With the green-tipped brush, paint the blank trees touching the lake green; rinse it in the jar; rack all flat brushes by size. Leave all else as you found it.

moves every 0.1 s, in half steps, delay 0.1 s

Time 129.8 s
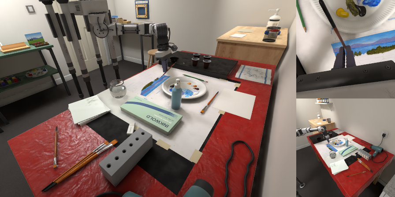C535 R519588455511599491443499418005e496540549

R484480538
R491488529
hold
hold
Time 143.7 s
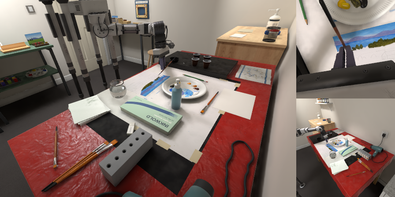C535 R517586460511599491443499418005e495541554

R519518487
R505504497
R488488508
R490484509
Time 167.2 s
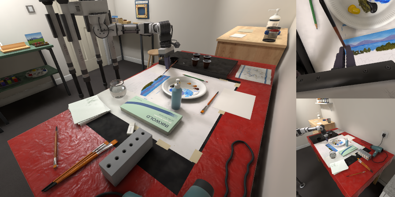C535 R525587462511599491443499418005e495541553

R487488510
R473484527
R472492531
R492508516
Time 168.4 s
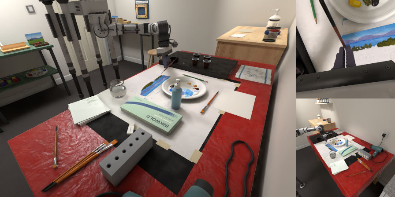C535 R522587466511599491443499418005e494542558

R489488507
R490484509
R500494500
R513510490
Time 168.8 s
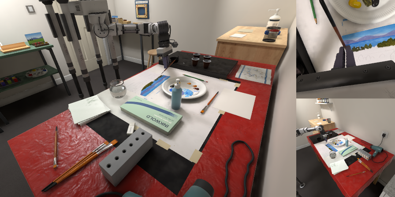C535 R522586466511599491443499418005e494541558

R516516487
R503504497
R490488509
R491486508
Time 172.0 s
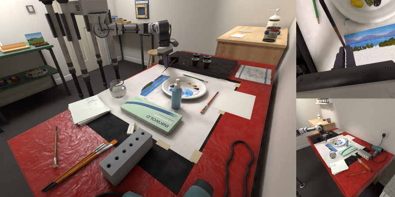C535 R523586467511599491443499418005e494541559

R505504497
R490488509
R487478525
R493480533
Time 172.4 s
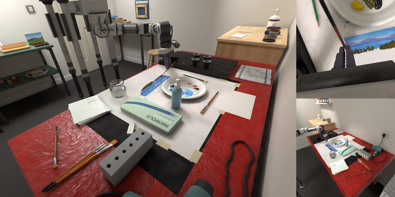C535 R524587466511599491443499418005e494541558

R498488524
hold
R500500500
hold
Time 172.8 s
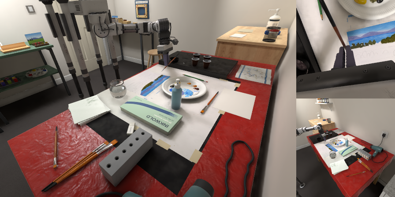C535 R523584471511599491443499418005e493540562

R501500496
R499504476
R498506459
R499510463
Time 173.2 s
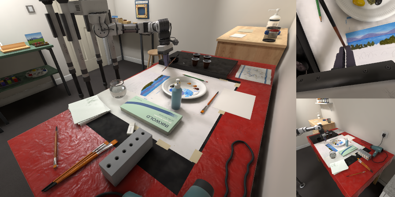C535 R523584468511599491443499418005e493540561

R503512481
R512516489
R517518488
R505506497
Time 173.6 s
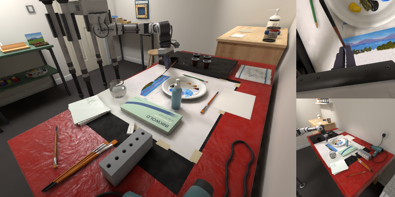C535 R524587463511599491443499418005e495541556

R486488507
R474482500
R471488481e504498485
R470498470e506506474
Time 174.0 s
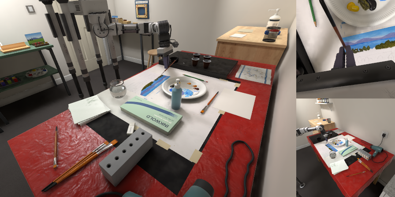C535 R522585463511599490443499418005e495540556

R473504470
R492514475
R508520481
R505506494
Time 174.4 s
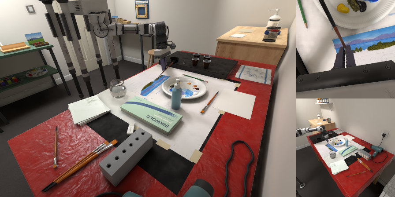C535 R518587457511599491443499418005e496541551

R488488508
R474484507
R473494495
R489510485
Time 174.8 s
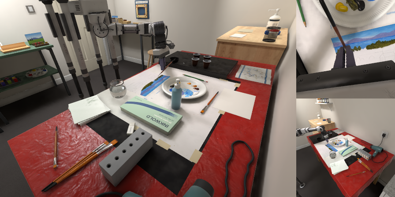C535 R515586457511599491443499418005e496541551

R507518485
R505506497
R491490508
R488484508
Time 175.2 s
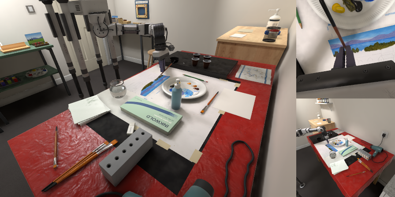C535 R515587456511599491443499418005e496541550

R500494500
R513510490
R519518487
R505504497
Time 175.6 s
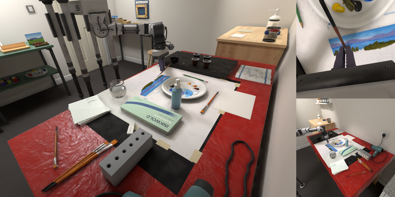C535 R516587455511599491443499418005e496541550

R488488508
R480484509
R483496502
R499510492
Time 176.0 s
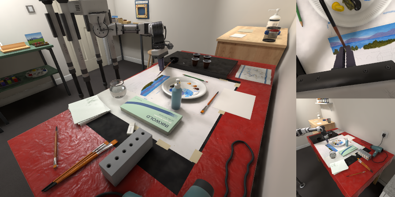C535 R514586456511599491443499418005e496541550

R510516488
R504504495
R489486504
R484468492
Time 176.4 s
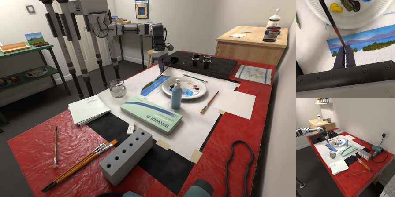C535 R514587455511599491443499418005e496541549

R486464473
R493476474
R498490490
R500498500
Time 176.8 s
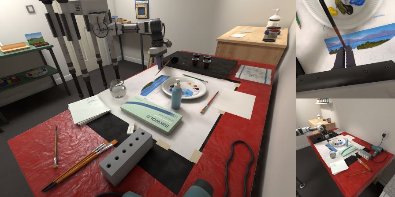C535 R512582451511599491443499418005e497538546

hold
R497498497
R482480487500500497500e502498488
R459458474497500495500
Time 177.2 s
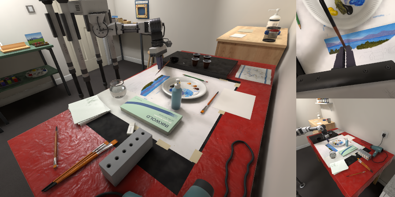C535 R511581451511599491443499418005e497538545

R437440460494502492500
R420432452494504492500
R409434443492504491500
R402442440491504490500
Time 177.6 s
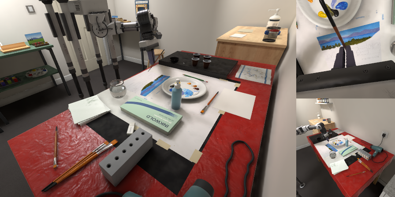C535 R498569443517598487441499419005e498533540

R399450437491504490500
R397458436491504490500
R394468433491504490500e487470409
R393478435492504488500e483476405
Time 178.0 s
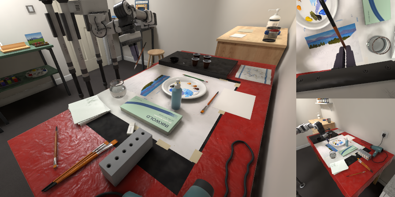C535 R475558428525594479439499421005e497523520

R399492437492504488500
R409504443491504490500
R426512454494502492500
R446512468495502496500
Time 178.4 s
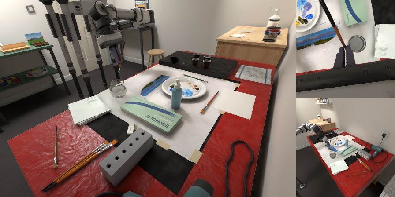C535 R456558416532591473437499422005e492519503

R470508483497502497500
hold
hold
hold
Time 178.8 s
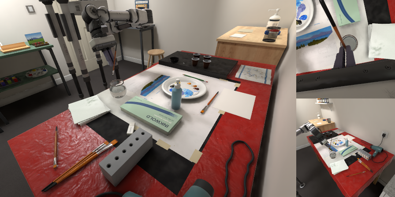C535 R452559414533590472436499423005e490518499

hold
R508508484489500485500
R516520472478500474500
R509544476476500470500
R502564491481500476500e500522490
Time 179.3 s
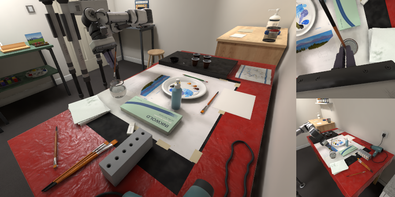C535 R454562410543583464436499423005e490518498

R493574502486500483500e502530488
R493566505489500488500e502530491
R503540500494500492500
R514516496
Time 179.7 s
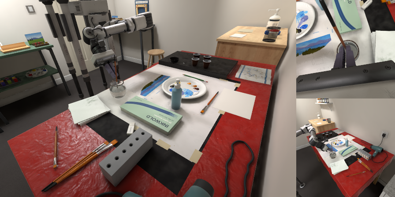C535 R454574410552574457436499423005e490522496

R515502510
R507498526
R484498526
R468500510
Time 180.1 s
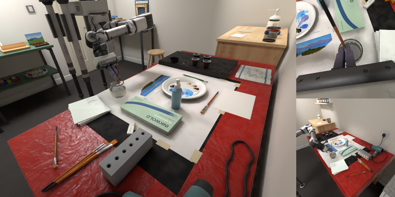C535 R456576413553572456436499423005e491523499

R465502486
R479500469
R502500463
R523500469
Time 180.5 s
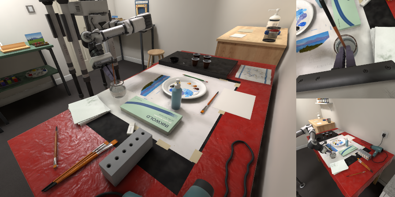C535 R450576410553573456437499423005e488522492

R535500490e512508520
R535498514
R520500532
R501500537
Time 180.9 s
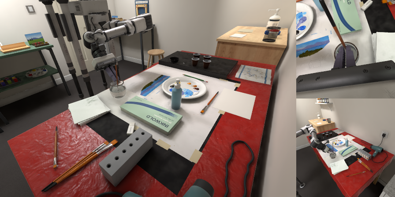C535 R456576408553573456437499423005e490523496

R477500528
R464498512
R465500486
R479500469
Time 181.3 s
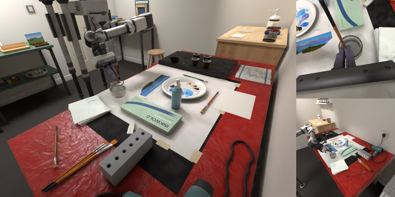C535 R453576414553573456436499423005e490523497

R502502463
R521500471
R536500491
R537500512
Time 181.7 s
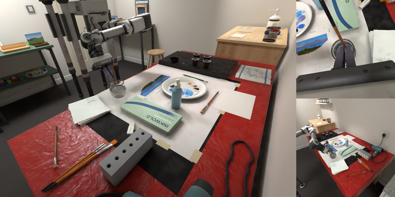C535 R452576408553573456437499423005e488523492

R521500531e518504538
R499500538
R476500529
R464498512
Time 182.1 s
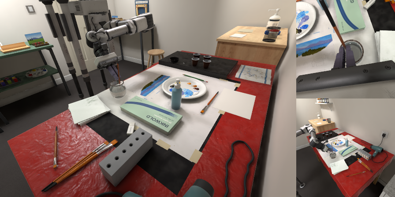C535 R456576412553573456436499423005e491523499

R465500486
R477500468
R502500463
R523500469
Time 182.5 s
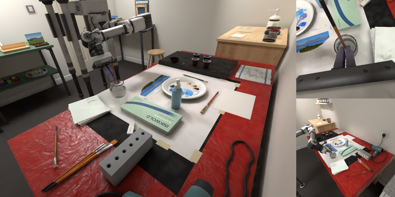C535 R450576410553573456436499423005e488522492

R536500491
R535500511e517506535
R520500532
R499500538
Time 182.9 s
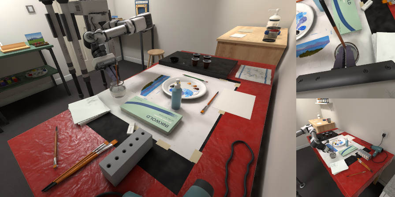C535 R456576408553573456437499423005e490523496

R477498528
R465500510
R465500486
R477502471
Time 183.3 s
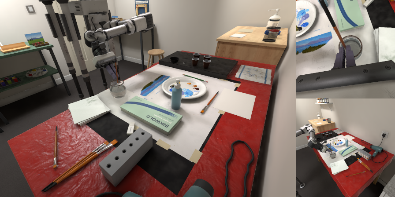C535 R452576413553573456436499423005e489523495

R501500464
R523500469
R537500489
R536500509
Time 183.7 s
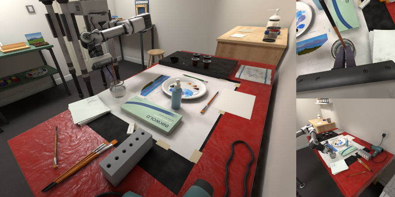C535 R452576408553573456437499423005e488522492

R523500514
hold
hold
R500500500
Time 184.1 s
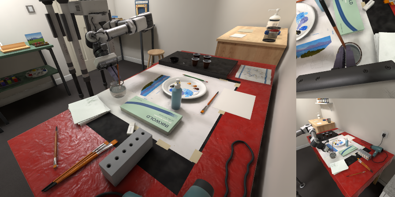C535 R457576409553573456436499423005e490522497

hold
R500500503
R496500517e505508509
R492500532
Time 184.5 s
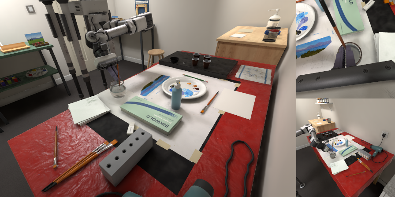C535 R457576409553573456436499423005e490522497

R477500528
R467498512
R465500486
R477500471
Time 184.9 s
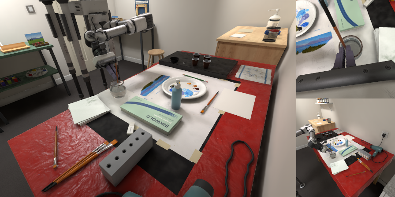C535 R453576414553573456436499423005e490523497

R501502464
R523500469
R535500490
R535500511
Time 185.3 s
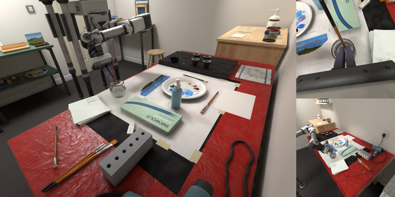C535 R452576408553573456437499423005e488523493

R521500531
R502498535
R484496516e503504503
R479490491
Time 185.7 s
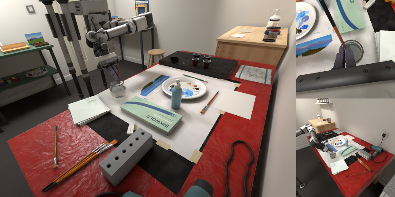C535 R456576413553572456436499423005e491522499

R484464484
R494434492
R501412498496500505500
R507412498491498511500e505474528
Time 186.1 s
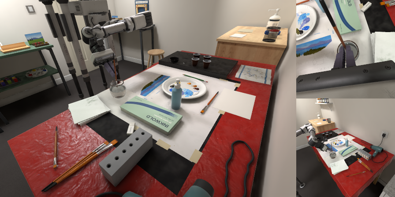C535 R453567411553573456436499423005e489517498

R514440493477496528500e522522549
R522470489464494546500
R527494489460492561500
R529502487463490570500
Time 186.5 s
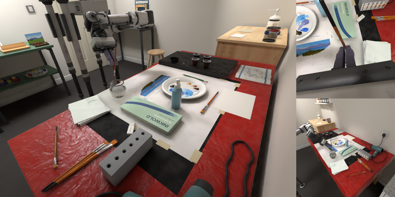C535 R456556409537574444443471423005e495527511

R527508489471490575500
R529510490482490578500e501622561
R528510495495490581500
R527510496506490583500
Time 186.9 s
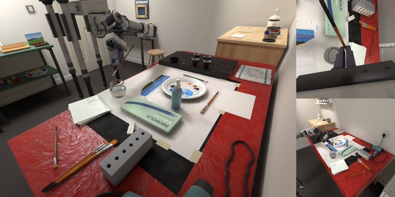C535 R461558407506574433469438428005e497545522

R528508497517490579500
R527510499528490575500
R527510499541492570500
R527510502549492564500
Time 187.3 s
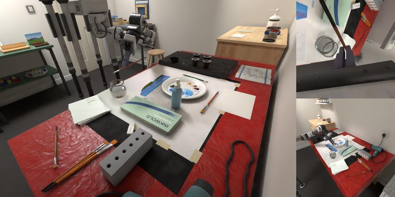C535 R467559407469573440511440421005e495557523

R527510505555492553500
R526508506555492543500
R522506505548494532500
R517504504536496522500
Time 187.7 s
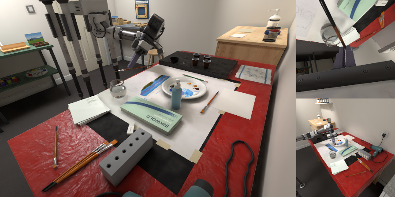C535 R473561408440573467534486407005e494551509

R509502502519498511500
hold
hold
R502502501500500500500
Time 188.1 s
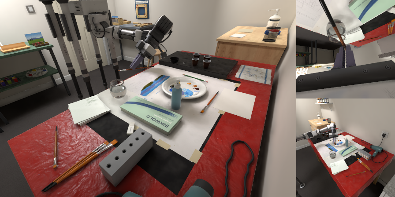C535 R475561408435571475536500407005e493549506

hold
R500500500 B501497500
B502492500
B503486500
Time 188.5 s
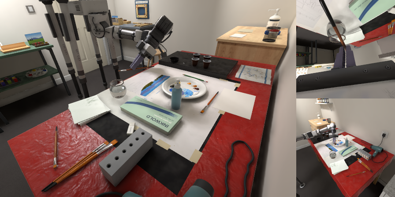C535 R475561408435571475536500407005e493549505

B504480500
B505475500
B505470500
B506466500
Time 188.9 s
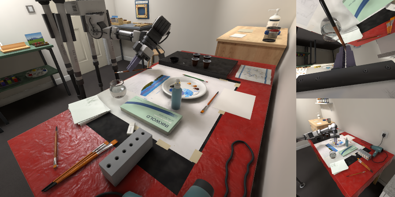C535 R471561401435571475536500407005e490549500

B507462500
B508459500
B508457500
B508456500
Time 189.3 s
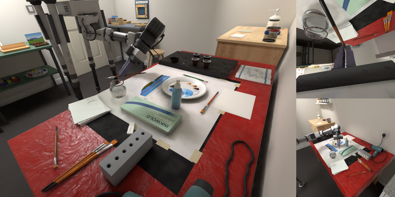C535 R464562388435571475536500407005e482549486

B509455500
B509455500
B508456500
B508458501
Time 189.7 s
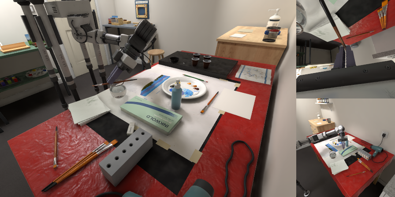C535 R454562370435571475536500407005e471549466

B507460501
B507463500
B506467500
B505472500
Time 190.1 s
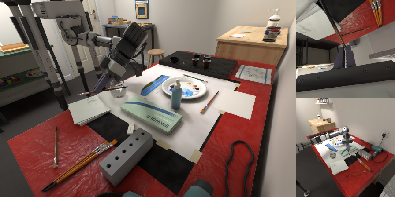C535 R447562357435571475536500407005e465549455

B504478500
B503483500
B503488500
hold
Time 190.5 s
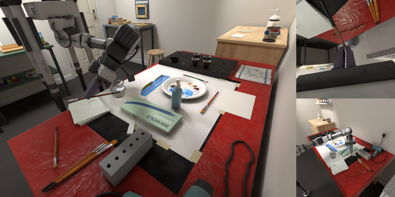C535 R442562348435572475536500407005e460549447

hold
R502500501
hold
hold
